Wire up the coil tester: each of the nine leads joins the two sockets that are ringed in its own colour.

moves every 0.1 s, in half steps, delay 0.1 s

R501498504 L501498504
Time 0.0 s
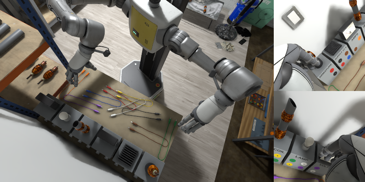C567 R447654332500600500427500432104t509490633i525612635m507613635r489613631e414616420 L568643282500600500573500568104t509510633i525388635m507387635r489387631e641654328

R501494504 L501494504
R499486504e501490497 L499486504e500488500
R499476503e501480497 L499476503e500476500
R499466504e501468497 L499464504e500466500
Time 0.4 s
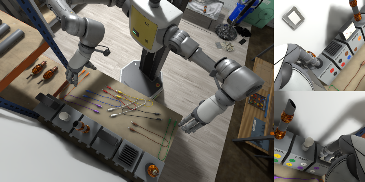C567 R447653332500600500427500432104t509490633i525612635m507613635r489613631e414615419 L568641282500600500573500568104t509510633i525388635m507387635r489387631e641654328

R501458504e503462497 L501456504e499458498
R501446504e503456497 L501446504e497450497
R501446502e503456497 L499446504e497450499
R499452503e501456497 L499452504e499454498
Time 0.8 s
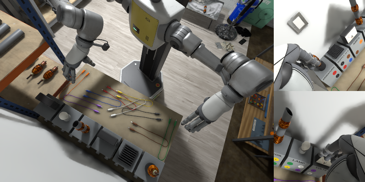C567 R448643332500600500427500432104t509490633i525612635m507613635r489613631e415607420 L568632282500600500573500568104t509510633i525388635m507387635r489387631e641645328

R499456504e501456497 L499454503e500454500
R499454504e501456497 L501452502e500454500
R501452504e503456497 L501452504e500454500
R501456504e503460497 L499456504e500458500
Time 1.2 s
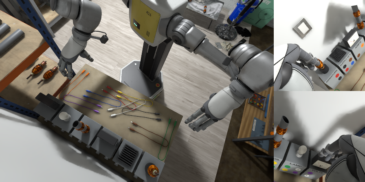C567 R447634332500600500427500432104t509490633i525612635m507613635r489613631e415597420 L568623282500600500573500568104t509510633i525388635m507387635r489387631e641636328

R501458502e501464497 L499458504e499460498
R499460503e501464496 L499458504e500460500
R499456503e501460496 L501454504e500456500
R499454504e501456497 L501454504e500454500
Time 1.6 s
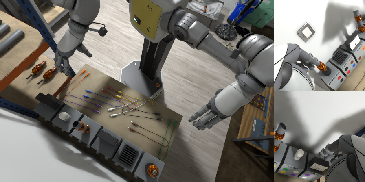C567 R447626332500600500427500432104t509490633i525612635m507613635r489613631e415589420 L568614282500600500573500568104t509510633i525388635m507387635r489387631e641627327

R501452504e501456497 L501452504e500454500
R501454504e501456497 L499454504e500454500
R501452504e501456497 L499452504e500452500
R499452504e501456497 L499452504e500452500
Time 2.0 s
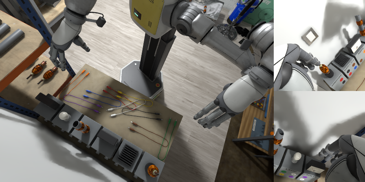C567 R447616332500600500427500432104t509490633i525612635m507613635r489613631e415579419 L568605282500600500573500568104t509510633i525388635m507387635r489387631e641618328

R499452504e501456497 L499452504e500454500
R499454504e501456497 L499452504e499454498
R499454504e503456497 L501452504e499454498
R501456504e503460497 L501456504e500456500
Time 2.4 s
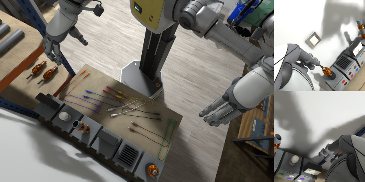C567 R447607332500600500427500432104t509490633i525612635m507613635r489613631e415570420 L568596282500600500573500568104t509510633i525388635m507387635r489387631e641609328

R501464504e501468496 L501464504e501464502
R501476504e498476494 L499476504e501474502
Re499488496 L499488503e503486501
hold
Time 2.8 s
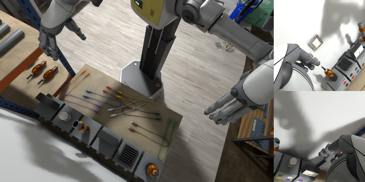C567 R448601332500600500427500432104t509490633i525612635m507613635r489613631e414563419 L568590282500600500573500568104t509510633i525388635m507387635r489387631e641601328

hold
hold
hold
R499496504 L494510508501498502500
L487530511501496502500
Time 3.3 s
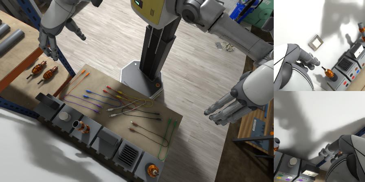C567 R447601332500600500427500432104t509490633i525612635m507613635r489613631e414562419 L568590281500600500573500568104t509510633i525388635m507387635r489387631e642601328

L479552512503494503500
L472570512506492506500
L465588515507490508500
L459604517508488510500
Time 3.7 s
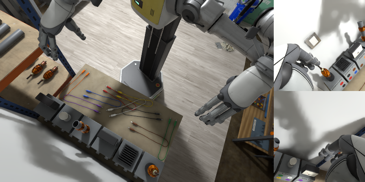C567 R447601332500600500427500432104t509490633i525612635m507613635r489613631e414562420 L564600283498600503570500571104t509510633i525388635m507387635r489387631e643607330

L454614520508488510500
L454618520508488510500
L452618521508488512500
L454620520508486512500
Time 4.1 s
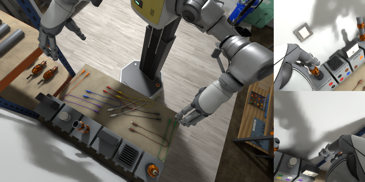C567 R447601332500600500427500432104t509490633i525612635m507613635r489613631e414562419 L555623286491599508564500577104t509510633i525388635m507387635r489387631e644618334

L454620520507486513500
L454620520507486513500
L452620519507486513500
L452620519507486513500
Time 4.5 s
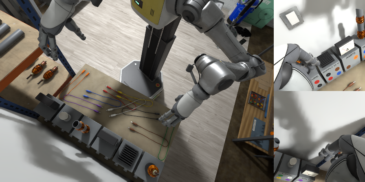C567 R447601332500600500427500432104t509490633i525612635m507613635r489613631e414562419 L545647290482598513556500583104t509510633i525388635m507387635r489387631e643632340

L454618519506486511500
L457614522504486511500
L465602532503486508500
L476590547501484502500
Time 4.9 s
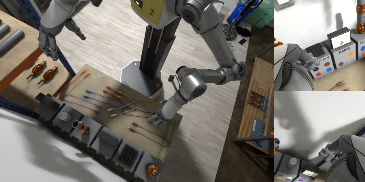C567 R447601332500600500427500432104t509490633i525612635m507613635r489613631e414562419 L535672294473595515548500588104t509510633i525388635m507387635r489387631e637651347

L491578569496480495500
L500574591495476491500
L503574605495474487500
L506578606495474487500
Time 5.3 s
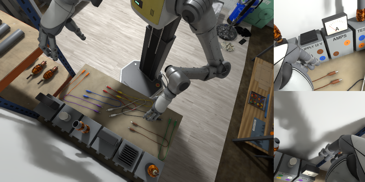C567 R447601332500600500427500432104t509490633i525612635m507613635r489613631e414562419 L532689306473596510536500593104t509510633i525388635m506387635r489387631e632667363

L512584593496480489500
L517590577499488492500
L521584558501494496500
L519572542
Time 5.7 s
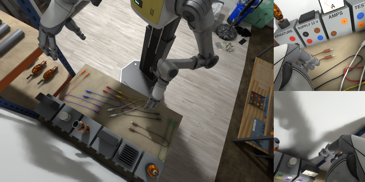C567 R447601332500600500427500432104t509490633i525612635m507613635r489613631e415562419 L534706325479598504522500598104t509510633i525388635m507387635r489387631e628676388

L516552528e512492540
L511536519
L507518513
hold
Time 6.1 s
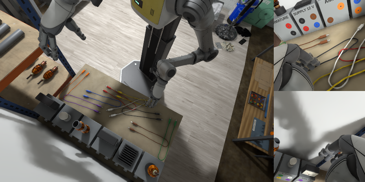C567 R447601332500600500427500432104t509490633i525612635m507613635r489613631e415562419 L538718331480598504521500598104t509510633i525388635m507387635r489387631e630675398

hold
hold
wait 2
L499496503
hold
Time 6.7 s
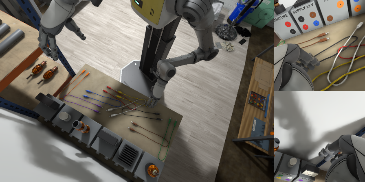C567 R447601332500600500427500432104t509490633i525612635m507613635r489613631e415562419 L538719332480598504521500598104t509510633i525388635m507387635r489387631e630675399

hold
hold
B500502501
B499509505
B498519510
